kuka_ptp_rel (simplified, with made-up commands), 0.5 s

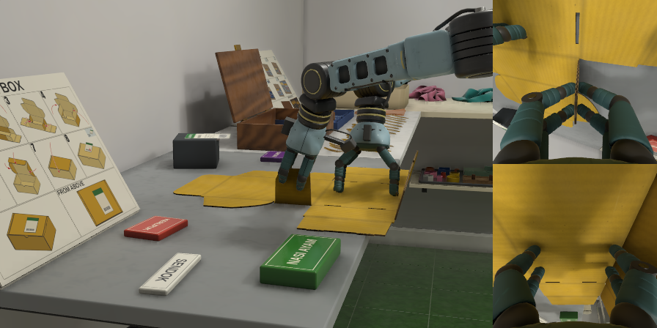R joints 83 14 -102 69 -81 61 53, 529 21 822, 1 30 -95, -100 1 0, 97, tips 19 -57 131, 19 57 131, -19 56 131, -19 -56 131. L joints 85 26 -99 60 -87 53 126, 660 125 853, 33 -27 -91, 1 96 -28, 0, tips 18 10 128, 19 -4 125, -19 -5 126, -19 9 127. Torso joints 659. Base. Camera 372 1392 1139, 28 -94 -19, -96 -29 -1

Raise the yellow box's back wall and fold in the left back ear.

R: PTP_REL {A1 -0.28, A2 -0.52, A3 0.04, A4 -0.93, A5 0.16, A6 0.06, A7 -0.44}
R: GRIP(82.2)
R: SET_thumb({thumb_x -0.2, thumb_y 1.5, thumb_z 1.3})
L: PTP_REL {A1 0.69, A2 -11.06, A3 -3.63, A4 -11.97, A5 -2.51, A6 8.24, A7 -0.83}
